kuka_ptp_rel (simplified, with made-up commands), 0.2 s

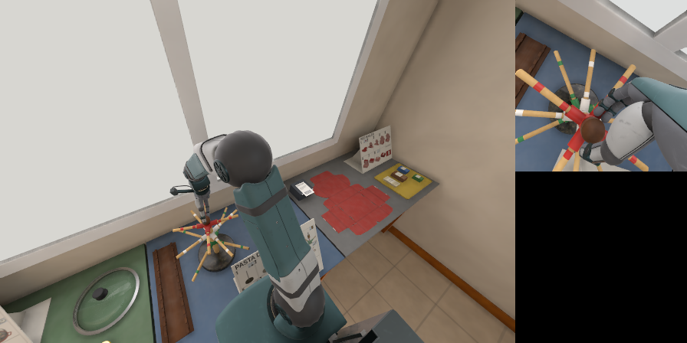R joints -14 25 108 47 29, 478 134 335, -58 16 -80, 77 -21 -61, 45, tips 15 17 125, 24 76 125, 6 77 126. Torso joints 768. Base. Camera 14 133 966, 65 -35 -67, -48 -88 0

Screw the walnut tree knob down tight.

PTP_REL {A1 -1.76, A2 1.33, A3 -2.13, A4 0.80, A5 -22.79}
